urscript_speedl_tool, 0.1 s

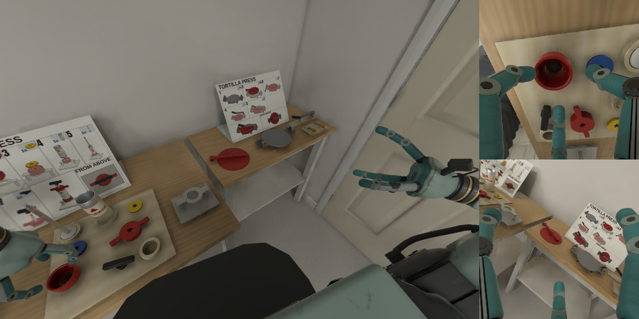R 323 305 308, -84 7 53, 54 4 84, 142, tips 0 -82 147, 71 41 147, -71 41 147. L -473 496 124, 0 100 0, -83 0 55, 68, tips 0 45 147, 35 -21 146, -36 -21 146. Base. Camera 576, 0 69 72, 100 0 0

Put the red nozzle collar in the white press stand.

speedl(in_tool([0.000, 0.000, 0.000, 0.00, 0.00, 0.00]), a=5) # right
rq_move(0) # right
set_thumb([0.000, 0.000, 0.000]) # right
set_index([0.000, 0.000, 0.000]) # right
set_middle([0.000, 0.000, 0.000]) # right
speedl(in_tool([0.000, 0.000, 0.000, 0.00, 0.00, 0.00]), a=5) # left
rq_move(111) # left
set_thumb([0.000, 0.000, 0.000]) # left
set_index([0.000, 0.000, 0.000]) # left
set_middle([0.000, 0.000, 0.000]) # left
set_base([0.000, 0.000, 0.00])
